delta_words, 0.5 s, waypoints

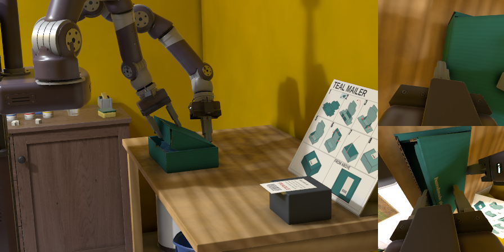R -83 430 1958, 44 90 -1, 86 -42 30, 59. L 43 480 2000, 6 91 -41, -96 -6 -27, 0. Base. Camera 1322, -1 21 98, 100 4 0

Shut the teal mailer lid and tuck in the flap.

R left 2 down 13 near 1 tipaway 0 close 1 L down 1 tipaway 0 B500500500
